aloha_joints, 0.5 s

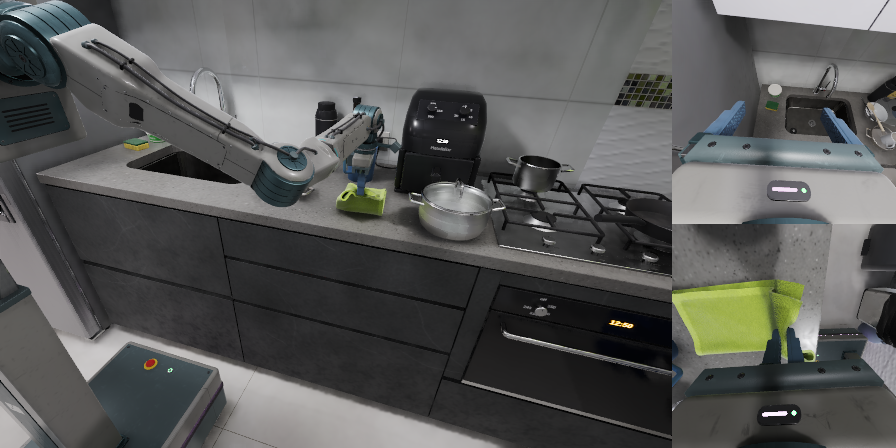R joints 15 59 76 56 -97 75, 493 -681 1000, 0 0 -100, -100 -5 0, 8. L joints 33 137 125 118 -47 33, 425 390 1566, 82 0 -58, 0 -100 -1, 110. Torso joints 874. Camera -368 -835 1411, 82 22 -52, 28 -96 3
[0.584, 2.388, 2.183, 2.064, -0.814, 0.573, 1.00, 0.261, 1.025, 1.331, 0.986, -1.699, 1.315, 0.07, 0.874]

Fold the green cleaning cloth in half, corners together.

[0.590, 2.384, 2.185, 2.063, -0.819, 0.574, 1.00, 0.712, 0.738, 0.923, 0.544, -1.750, 1.094, 0.04, 0.874]
